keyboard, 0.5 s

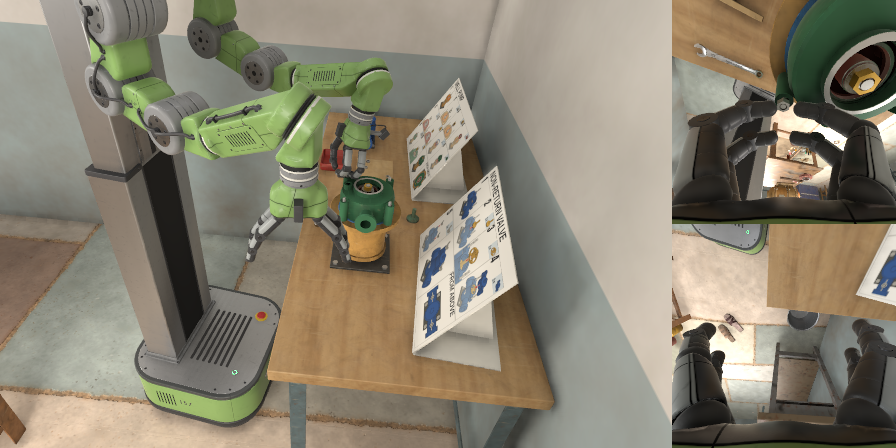R -39 529 587, 0 100 -1, 100 0 5, 126, tips 18 -82 142, 18 82 142, -18 82 142, -18 -82 142. L 46 616 988, -22 97 -6, 29 1 -96, 16, tips 18 17 131, 18 -15 130, -18 -14 130, -18 14 130. Base. Camera 836, 3 62 78, 100 -5 0

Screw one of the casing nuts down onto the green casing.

L> d14 s12 q62 index 0 -1 1 middle 0 -1 0
